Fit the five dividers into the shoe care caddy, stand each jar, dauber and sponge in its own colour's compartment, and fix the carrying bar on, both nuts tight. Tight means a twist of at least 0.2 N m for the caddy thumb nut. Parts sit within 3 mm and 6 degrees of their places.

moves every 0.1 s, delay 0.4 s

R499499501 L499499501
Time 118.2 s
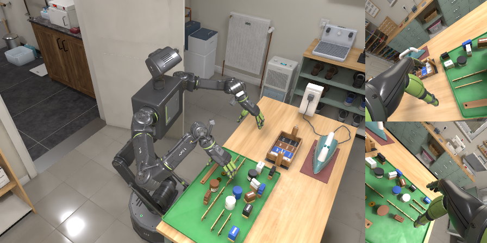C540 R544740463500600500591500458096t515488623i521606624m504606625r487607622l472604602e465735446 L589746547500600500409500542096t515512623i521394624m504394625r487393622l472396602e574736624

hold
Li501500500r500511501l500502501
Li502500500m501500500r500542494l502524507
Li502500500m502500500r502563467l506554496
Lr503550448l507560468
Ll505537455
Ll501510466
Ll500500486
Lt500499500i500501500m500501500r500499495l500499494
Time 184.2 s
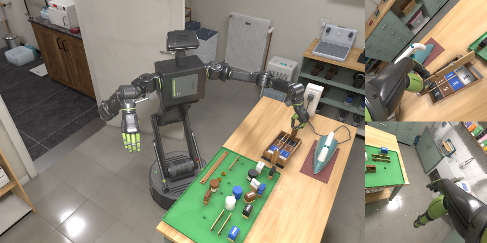C540 R448722487500600500520500402096t515488623i521606624m504606625r487607622l472604602e403726549 L659769562479596516426473562000t515460624i523447625m507447625r490458556l478458551e626735640

L500513501
hold
Lt501486494i499507497m499508496r500499500
hold
L499500501500500499500
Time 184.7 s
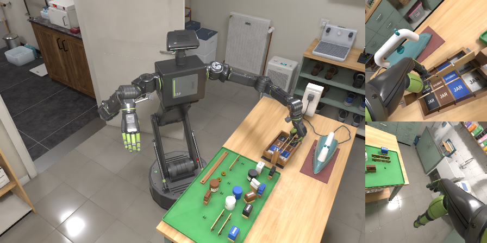C540 R448722487500600500520500402096t515488623i521606624m504606625r487607622l472604602e403726549 L660789561478596516425473560000t515460624i523447625m507447625r490458556l478458551e625741640

L499503501
L499505501499501499500
L499505501i498505498
L500503501500500499500
L500501501
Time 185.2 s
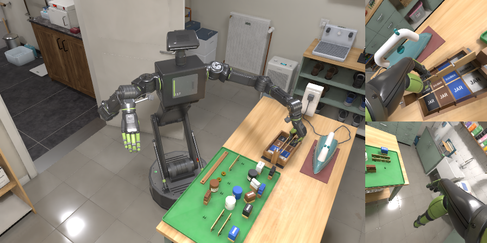C540 R448722487500600500520500402096t515488623i521606624m504606625r487607622l472604602e403726549 L660789561479596516424474560000t515461624i524448625m507447625r490457556l478458551e625741641

L500500501
L501500500
L501500500500500499500
L500499500498500496500
L498498503494500493500
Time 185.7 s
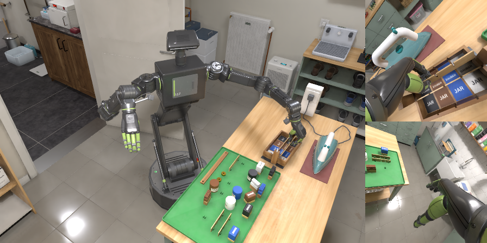C540 R448722487500600500520500402096t515488623i521606624m504606625r487607622l472604602e403726549 L660792561480597516424475561000t515461623i524447625m507447625r490457556l478458551e625742641

L496498505491500489500
L494499506489500486500
L493501507488500485500
L494502505490500489500
L497501503
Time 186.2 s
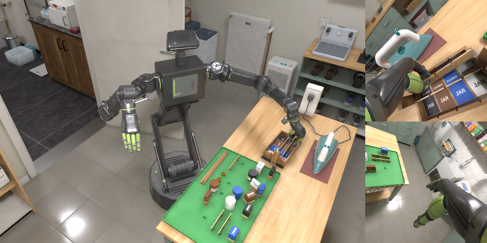C540 R448722487500600500520500402096t515488623i521606624m504606625r487607622l472604602e403726549 L661792561488599510423484562000t515460623i524447625m507447625r490457556l478458551e625742645

L499500501499500499500
L499499500
hold
L499494501501500501500
L500488500503500503500
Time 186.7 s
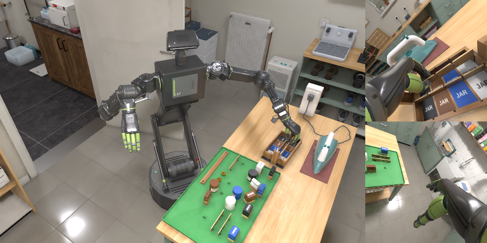C540 R448722487500600500520500402096t515488623i521606624m504606625r487607622l472604602e403726549 L659793563507600494422509562000t515460623i524447625m507447625r490457556l478458551e626742658

L502488499506501506500
L503493497510501510500
L503497496512501512500
L502498496512502513500
L501498498509502510500
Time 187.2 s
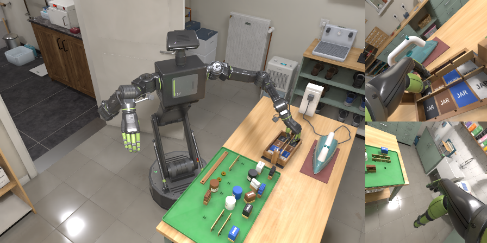C540 R448722487500600500520500402096t515488623i521606624m504606625r487607622l472604602e403726549 L659790563502600500422502563000t515460623i524447625m507447625r490457556l478458551e626741655

L500498500t500487496i499507498
hold
hold
hold
L500502501498499501500t501486495i498505498
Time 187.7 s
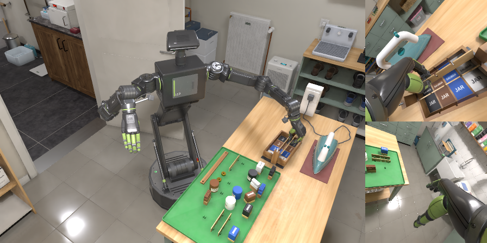C540 R448722487500600500520500402096t515488623i521606624m504606625r487607622l472604602e403726549 L660789561484597517426476563000t515460623i524447625m507447625r490457556l478458551e625742642

L501505501496498503500
L501505501
L500504501
L500502502
L500500502
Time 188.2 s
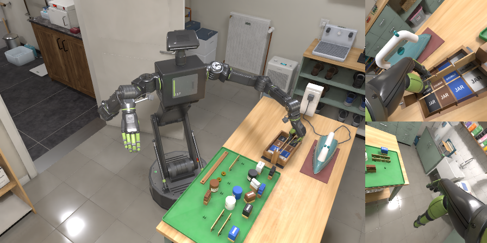C540 R448722487500600500520500402096t515488623i521606624m504606625r487607622l472604602e403726549 L660790561482597514425477562000t514461624i524447626m507447625r490457556l478458551e625742643

L500500501
L501500500
L501499500499500497500
L500498501496500494500
L498499503492500491500
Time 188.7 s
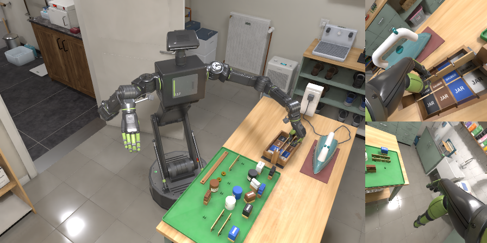C540 R448722487500600500520500402096t515488623i521606624m504606625r487607622l472604602e403726549 L661792561481597513425477562000t514461624i524447626m507447625r490457556l478458551e625743643

L496499505490500488500
L494501506489500486500
L493502507489500486500
L495502505492500491500
hold
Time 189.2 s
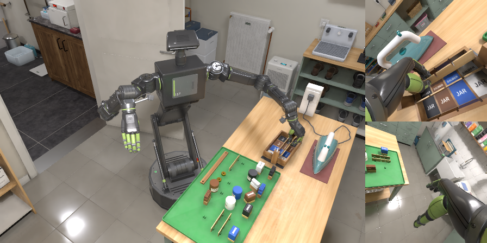C540 R448722487500600500520500402096t515488623i521606624m504606625r487607622l472604602e403726549 L661792561492600505424490564000t515461624i524447626m507447625r490457556l478458551e626743648

hold
hold
L499504501499500498500t501483493i498508496m498509495
L499509501498500496500t502478490i497511495m498512493
L499512502499500496500t502477490
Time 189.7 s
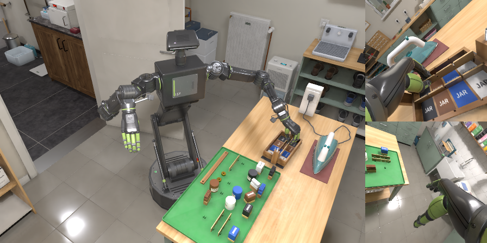C540 R448722487500600500520500402096t515488623i521606624m504606625r487607622l472604602e403726549 L659793563508599492424511564000t515461624i524447626m507447625r490457556l478458551e626742659

L500512501t502482493i498508497m500509496
L501508501t500494498i500503499m500503499
Lt500501500i501499500m500499500
L500500501t500503500i500497500m500497500
Lt500504500i500495500m500495500
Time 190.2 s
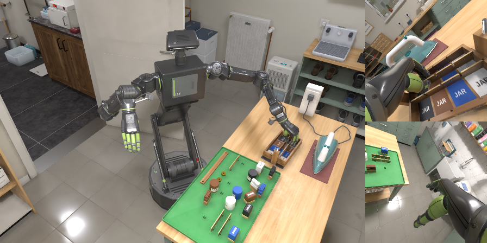C540 R448722487500600500520500402096t515488623i521606624m504606625r487607622l472604602e403726549 L658797563512599490425515564000t514460624i523447625m506447625r490457556l478458551e626743660

Lt500506500i500493500m500493500r500502503l500502504
Lr500503504l500501503
Lt501502500r500502507l501502506
Ll501500503
Lr500501503l500500503
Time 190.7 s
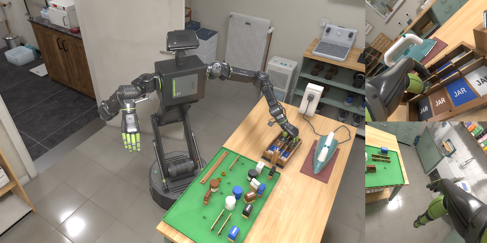C540 R448722487500600500520500402096t515488623i521606624m504606625r487607622l472604602e403726549 L659799563512599490424515564009t514466624i524442625m506442625r490457557l478459551e626744660

Lr500500502l500500502
Lt500501501r500500502
Lr500500502
L499497501l501500501
L499489501r500500501
L499479501l500501501
L499467501l500501501e503487499
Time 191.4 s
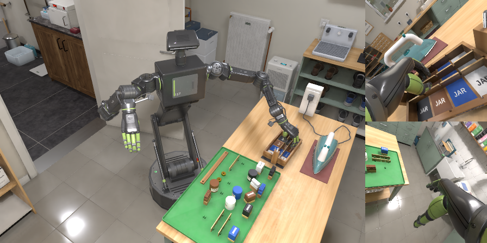C540 R448722487500600500520500402096t515488623i521606624m504606625r487607622l472604602e403726549 L659799563512599490424515564013t515467624i524439625m506439625r490460565l478460558e626744660

L499459501
L499456501
L499456501
L499463501
L499472501
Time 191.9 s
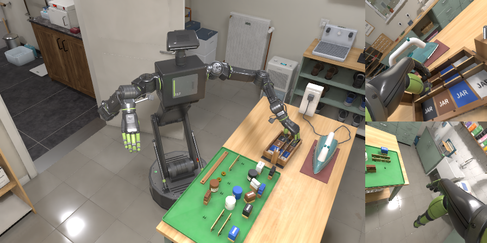C540 R448722487500600500520500402096t515488623i521606624m504606625r487607622l472604602e403726549 L659791563512599490424515564014t515468625i524439625m506439625r490460566l478461559e626741661

L499484500
hold
hold
hold
B501498500
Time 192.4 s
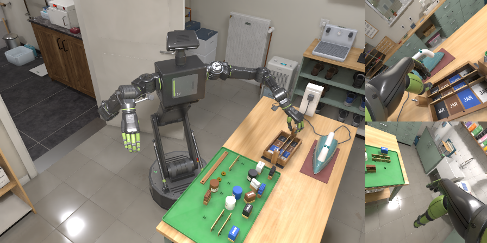C540 R448722487500600500520500402096t515488623i521606624m504606625r487607622l472604602e403726549 L659770563512599490424515564014t515468625i524439625m506439625r490460566l479461560e627736660

B505493500
B510485500
L497498498 B516476500
B521469501
B526462501
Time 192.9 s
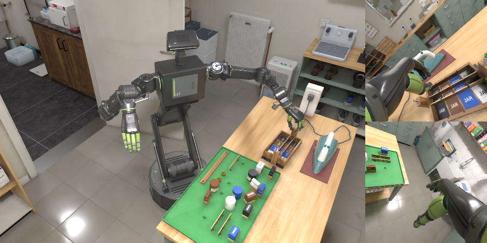C540 R448722487500600500520500402096t515488623i521606624m504606625r487607622l472604602e403726548 L658769562512599490424515564014t515468625i524439625m506439625r490460566l479461560e627736660

B529456500
B532452500
B535449501
B537446501
B537445501
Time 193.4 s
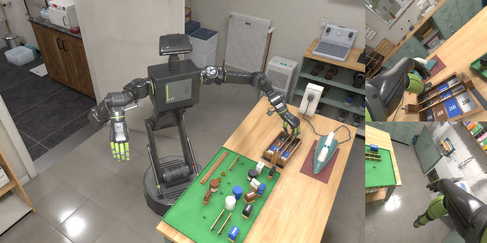C540 R437722470500600500520500402096t515488623i521606624m504606625r487607622l472604602e394726534 L647769546512599490424516564014t515468625i524439625m506439625r490460566l479461560e617736645

B537445501
L499498502 B536445501
B535448501
B533451500
B529456500
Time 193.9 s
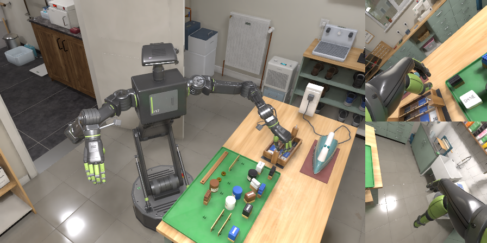C540 R415722438500600500521500402096t515488623i521606624m504606625r487607622l472604602e370726499 L625769514512599491424515563014t515468625i524439625m506439625r490460566l479461560e593736612

B525462501
B521469501
B517475500
B511483500
B506491500
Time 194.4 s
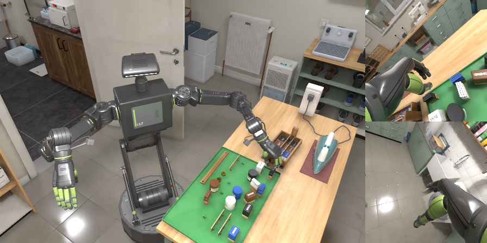C540 R397723412500600501521501402096t515488623i521606624m504606625r487607622l472604602e352726474 L607769489513599491424515563014t515468625i524439625m506439625r490460566l479461560e575736587

hold
hold
hold
hold
hold
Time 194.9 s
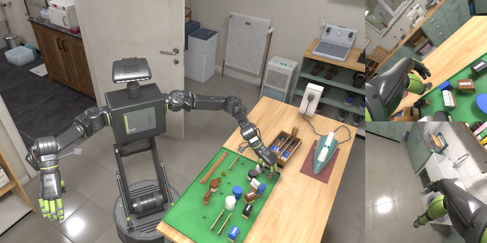C540 R392722404500600500521500402096t515488623i521606624m504606625r487607622l472604602e347726466 L602769481512599491424515563014t515468625i524439625m506439625r490460566l479461560e570736579

hold
hold
hold
hold
L488503493500500501500m500499500
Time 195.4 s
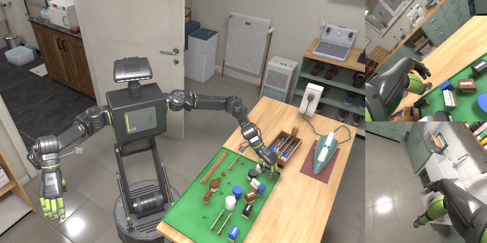C540 R392722404500600500521500402096t515488623i521606624m504606625r487607622l472604602e347726466 L602769481512599491424515563014t515468625i524439625m506439625r490460566l479461560e570736578

L475508485501499502500
L465511478502498502500
L460513474502498502500
L457514473502498502500
L457513474502498503500
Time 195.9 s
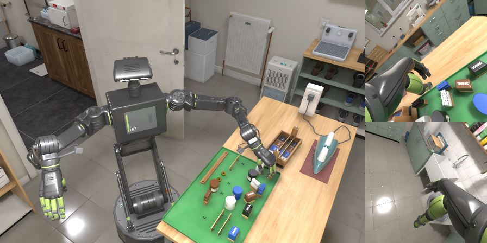C540 R392722405500600500521500402096t515488623i521606624m504606625r487607622l472604602e347726466 L599770479511599491424514563014t515468625i524439625m506438625r490460566l479461560e570737577

L457513474502498503500
L458514474502498503500e488509461
L458514473502498503500
L458514473502499503500
R500499501 L457514474502499503500
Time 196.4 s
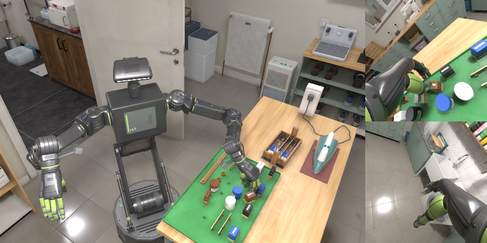C540 R392722404500600500521500402096t515488623i521606624m504606625r487607622l472604602e347726466 L576778465507600495421508560015t515468625i524439625m506438625r490460566l479461560e567744560

L459514475502498502500
L468516481501498502500
L480516488
L491510495500500501500
hold
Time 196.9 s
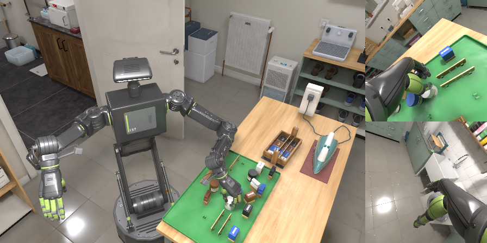C540 R392722404500600500521500402096t515488623i521606624m504606625r487607622l472604602e347726466 L550787448502600500418501557015t515468625i524439625m506438625r490460566l479461560e556752535

hold
hold
L502507501
L503514500
L503518501
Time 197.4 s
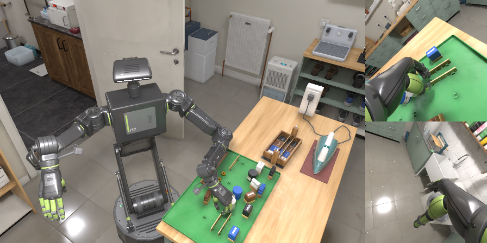C540 R392722404500600500521500402096t515488623i521606624m504606625r487607622l472604602e347726466 L545791445500600500418500557015t515468625i524439625m506438625r490460566l479461560e552754531

L503517501500501500500
L502516501e499503501
L501513501
L500507501
hold
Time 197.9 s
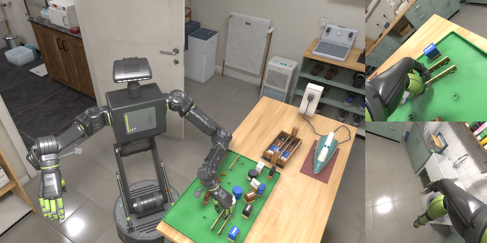C540 R392722404500600500521500402096t515488623i521606624m504606625r487607622l472604602e347726466 L546799445500600501418500557015t515468625i524439625m506438625r490460566l479461560e552757532

hold
Lt500493499i500505500m500503501
hold
Lt500494500i500505500m500504501
Lt500496500i500506500m500505500
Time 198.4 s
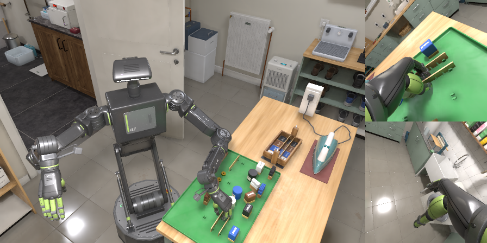C540 R392722404500600500521500402096t515488623i521606624m504606625r487607622l472604602e347726466 L546803445500600500418500558014t515468625i524439625m506440624r490460566l479461560e552758532

Lt500502500i500506500m500505500
Lt500498499i499501499m500501499
Lt501491497i499502498m500503498r500500499l500500499
Lt502484495i498503498m500505497r500500497l501500497
L501498502t502484494i498507497m500506497
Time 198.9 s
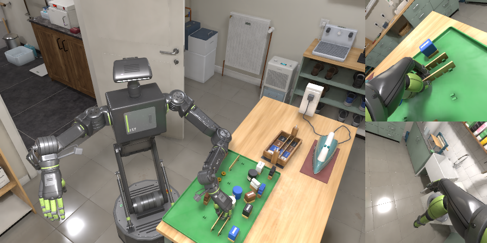C540 R392722404500600500521500402096t515488623i521606624m504606625r487607622l472604602e347726466 L546803444500600500418500558002t515462625i525446626m506445626r490460566l479461560e552758532

L501493502t501490497i499505498m499504498r500500497l501499497
L501487501t501491497m499505497r500500497l501499497
L500485501r500500497
L500487501r500500497l500500498
L500492501
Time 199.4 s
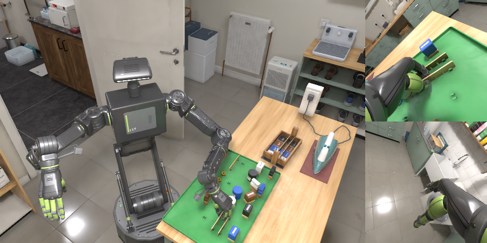C540 R392722404500600500521500402096t515488623i521606624m504606625r487607622l472604602e347726466 L546802445500600501418500558000t515459624i523446625m507445625r490460563l479461557e552757533

Lm500504498r500499497l500500498
hold
hold
L502483503500499500500r500499499l500499499
L505468507500498500500
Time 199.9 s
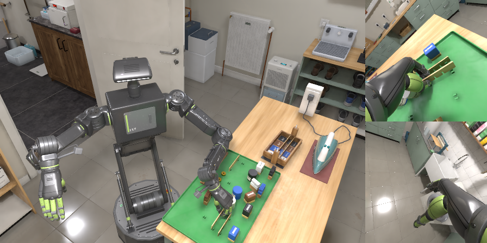C540 R392722404500600500521500402096t515488623i521606624m504606625r487607622l472604602e347726466 L546797445500600500418500557000t515460624i524446625m506446625r490460559l479460553e552756532

L512461516500494501500t501490497m499505498r500499499
L520463525501491502500t501491497r499499499l500499499
L526469532501488502500t501490497e516484517
L531478537501486503500t501488496i499506498m500506497r500499499
L534486540501485503500t502487495r500499499
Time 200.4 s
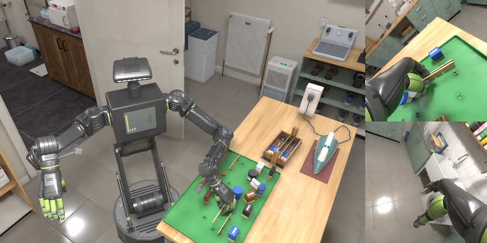C540 R392722404500600500521500402096t515488623i521606624m504606625r487607622l472604602e347726466 L547788446500600500417500555000t515460624i524446625m506445625r490459557l478459552e553753532

L534491541502485503500t502486495i498507498m500507497
L534493541501484503500
L534494541501484503500t501487495i498507497
L533494542501485503500t501492497i499505498m499505498
L534493542500484503500
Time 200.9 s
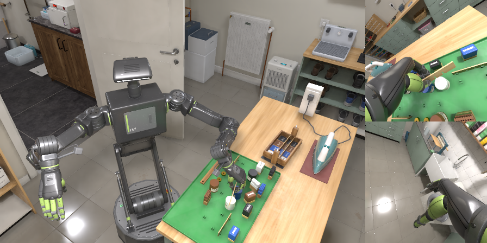C540 R392722404500600500521500402096t515488623i521606624m504606625r487607622l472604602e347726466 L565775467495600501405494530000t515459624i524445625m506445625r490457556l478458551e563746547

L534493542500484503500e508488532
L533494541500485503500
L533494541500485503500
L533494541500484503500
L533493541500484502500
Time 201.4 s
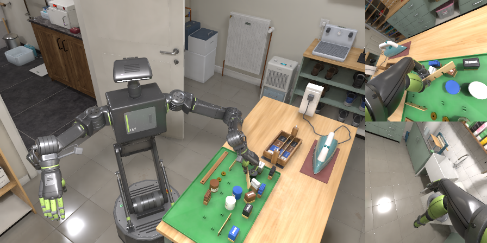C540 R392722404500600500521500402096t515488623i521606624m504606625r487607622l472604602e347726466 L582772488489599499401489502000t515460624i524446625m506446625r490457556l478458551e568744561

L533493541499484502500
L533493542499485503500
L533493542499485503500
L533494541499484502500
L533495541499484502500
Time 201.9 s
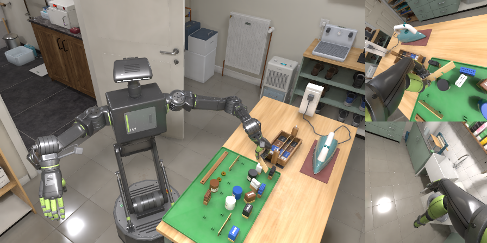C540 R392722404500600500521500402096t515488623i521606624m504606625r487607622l472604602e347726466 L603769512484599494406483470000t515460624i524446625m506446625r490457556l478458551e570736581

L532498541498485502500
L532502541498485502500
L531509540498485501500
L529517537498485501500t501490496
L524529531499488501500t501488496m500505497
